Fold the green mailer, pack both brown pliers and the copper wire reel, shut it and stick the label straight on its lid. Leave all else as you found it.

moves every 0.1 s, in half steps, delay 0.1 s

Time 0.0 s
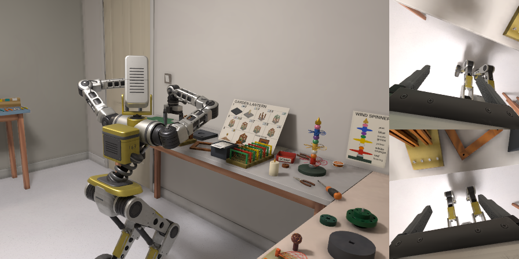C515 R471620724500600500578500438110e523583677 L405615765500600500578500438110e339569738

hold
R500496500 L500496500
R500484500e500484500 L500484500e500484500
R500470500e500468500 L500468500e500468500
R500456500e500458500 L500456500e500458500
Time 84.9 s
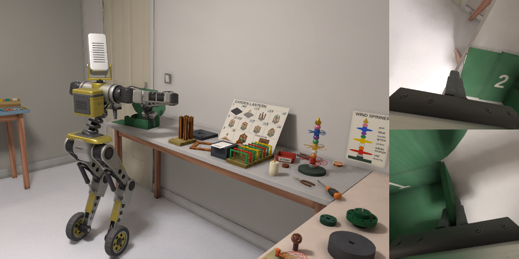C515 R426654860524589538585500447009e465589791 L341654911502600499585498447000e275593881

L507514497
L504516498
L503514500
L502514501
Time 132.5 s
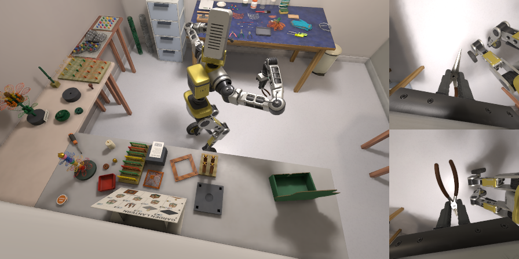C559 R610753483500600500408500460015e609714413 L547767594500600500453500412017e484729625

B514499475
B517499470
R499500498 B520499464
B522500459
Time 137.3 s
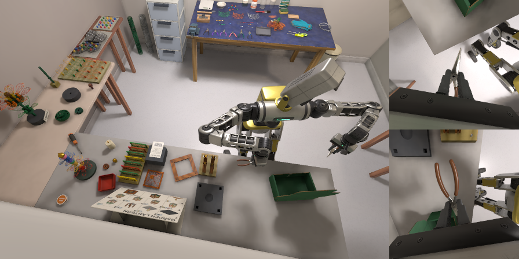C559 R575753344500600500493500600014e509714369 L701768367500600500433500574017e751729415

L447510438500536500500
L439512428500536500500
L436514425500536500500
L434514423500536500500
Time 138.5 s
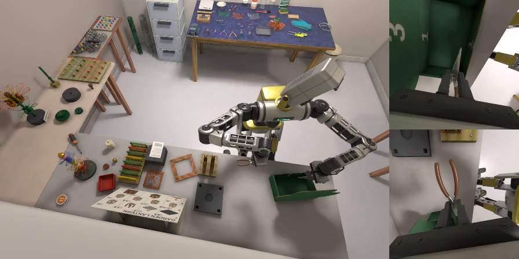C559 R575753344500600500493500600014e509714369 L657777328500600500504500600017e720736359

L421520480
L442514486498502501500
L470506493
hold
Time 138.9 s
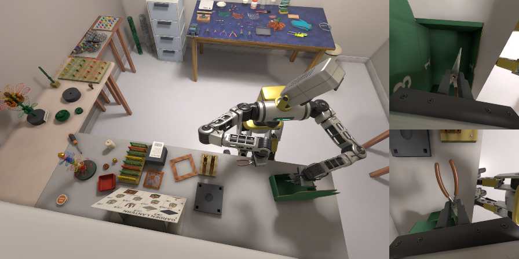C559 R575753344500600500493500600014e509714369 L639782324500600500512500599017e705739351

L500498500
hold
L499504498
L493528492
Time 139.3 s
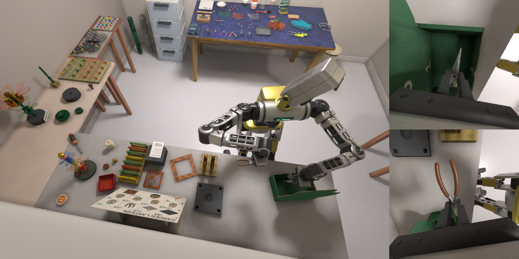C559 R575753344500600500493500600014e509714369 L639782323500600500512500599017e705739351

L486556484
L483570482
L487570486
L490570491e488528502
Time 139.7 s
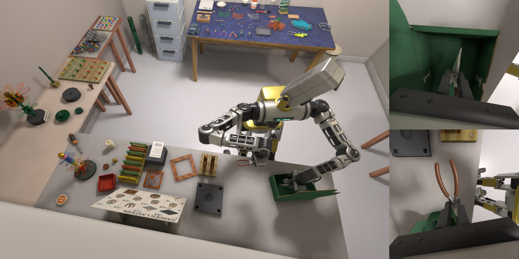C559 R575753344500600500493500600014e509714369 L636794320500600500512500599017e702743350

L496568495e492524503
L499548498
L500524500
L500506500
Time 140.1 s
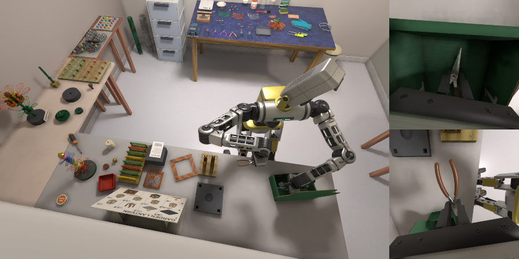C559 R575753344500600500493500600014e509715369 L635806319500600500512500599017e700749351

L500502500500498500510
L500502500500498500509
hold
hold
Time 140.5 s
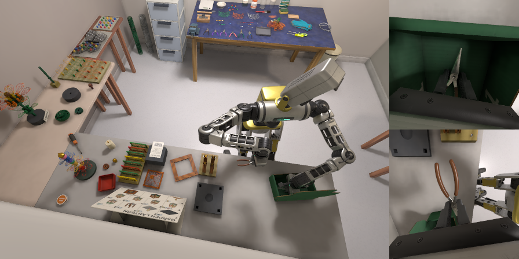C559 R575753344500600500493500600014e509715369 L635807319500600500511500599026e700749351

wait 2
L500494500
L500460500
L500426500
L500424506
L502438512
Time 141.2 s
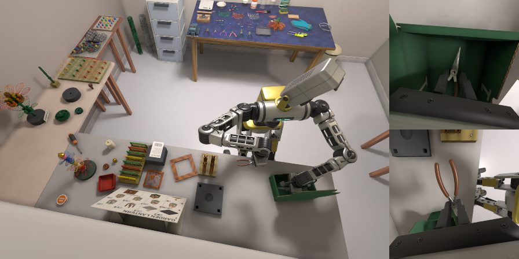C559 R575753344500600500493500600014e509714369 L635799319500600499511501599026e700746350

L510440518502494499500
R504502499 L522434526502488499500
R524510496 L535440535502476499500
R549520490 L547450539503466497500e543460515
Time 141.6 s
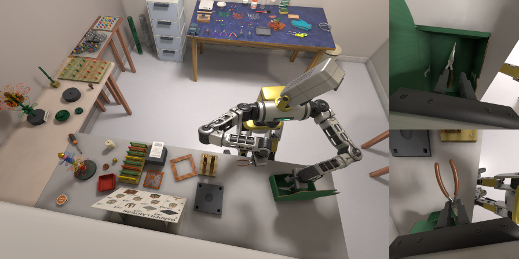C559 R575753344500600500493500600014e509715369 L637785323500600500507500600026e703740350

R571530484500502500500 L558464541502462495500e556452523
R583536482 L564476544503462497500
R587540481 L566484545505460496500
R588538480 L568486544505460496500
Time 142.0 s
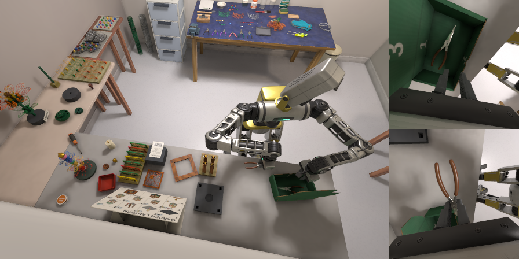C559 R588759341500600501494499600014e520714359 L649776332502600502480499598026e715733355

R587538481497502499500 L568488544503462497500
R588538480e579504458 L568490544503462497540
R588538480500502500500 L568490544502462495540
R587538481 L568488544502462495540
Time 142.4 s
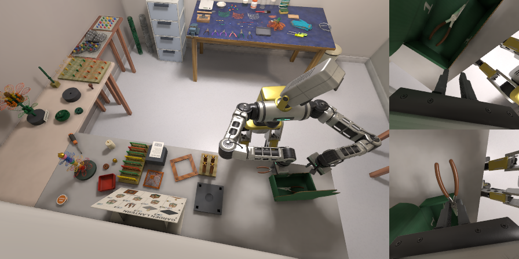C559 R608767337500600500495500600014e536716348 L664773342504600505452497588032e728732365

R587540483 L568488544503460497513
R589538482499502498500 L568490544503460497500
R588538480 L568490544505462496500
R585538482 L568488544504462494500
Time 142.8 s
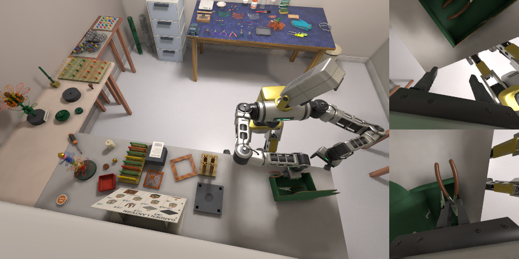C559 R627776333499600501496499600014e555719342 L679771352504600508429498570076e739731379

R569530485 L568488544502462495500
R551522489497502499500 L564488544503462497500
R527512493 L553490537503462497500
L541494526503464497500
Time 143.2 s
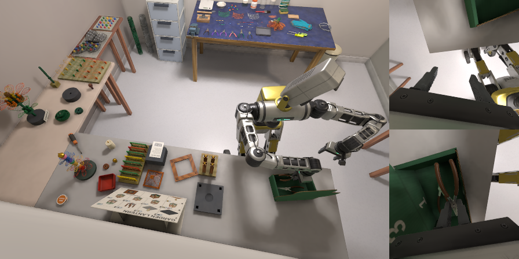C559 R642783330500600500497500600014e571723341 L693768361504599511412499547076e748730396

L522496514501478497500
R500498500 L506498504501492497500
L500500500
hold
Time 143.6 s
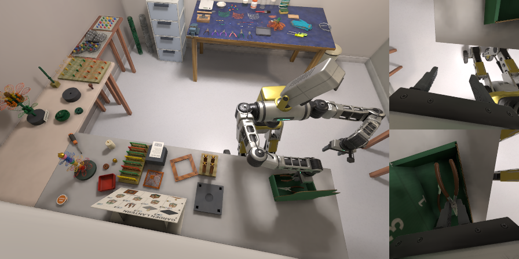C559 R643783330500600499497501600014e572724341 L699767365504599513405500530076e750729403

hold
hold
R504528501501498502500
R509558501
R509570501500496500500
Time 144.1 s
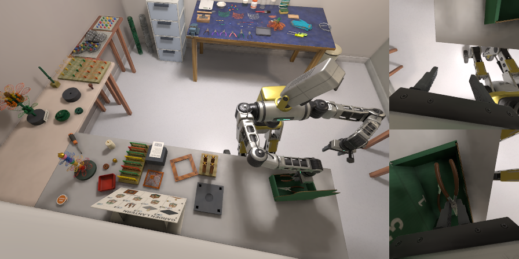C559 R644787330499600500497500600014e573727341 L699768365505599513405500530076e750729403

R506568500
R504568501500496500500
R504564501
R500544500
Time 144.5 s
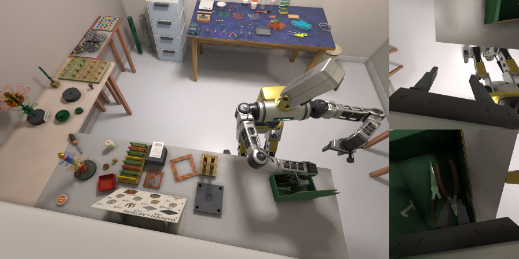C559 R645800330500600500494500600014e575733341 L699768365505599513405500531076e750729403

R500522500
R500508500
R500502500499500498510
R500500500499500498508
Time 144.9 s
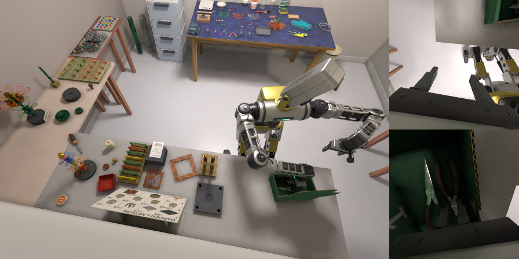C559 R645807330499600500494500600014e576736341 L699768365505599513405500531076e750729403

R500500500500500500500
hold
hold
hold
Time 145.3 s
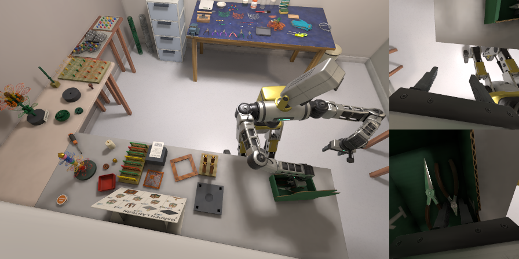C559 R645807330500600500494500600022e576736341 L699768365504599513405500531076e750729403

R500494500
R500460500
R500424500
R498418505
R494428508
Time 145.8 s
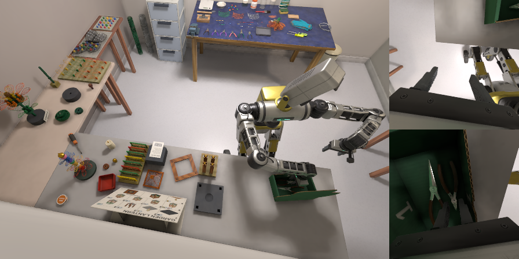C559 R645799330500600500494500600022e575732341 L699768365504599513405500531076e750729403

R483426512
R467418515
R446424516
R430438518
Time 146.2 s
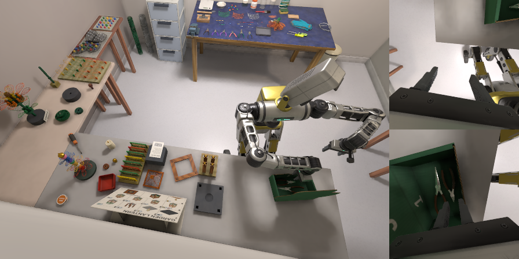C559 R640780333500600500494501600022e566721341 L699768365504599513405500531076e750729403

R417454518
R409464518e410476516
R407472517e410478522
R407474517e410488527
